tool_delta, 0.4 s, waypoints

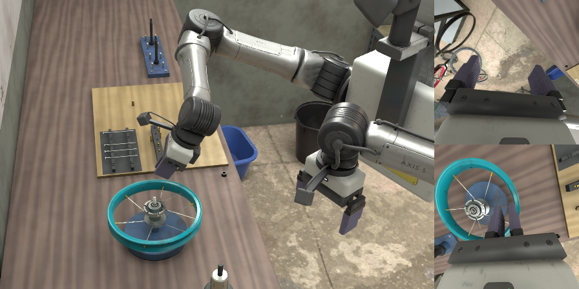R -87 834 1020, -46 89 1, 2 0 100, 12. L 230 690 748, 0 100 0, -64 0 77, 94. Base. Camera 1830, 3 60 80, 100 -5 0

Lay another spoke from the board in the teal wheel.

R549634570506487484500 L500500500 B500500500
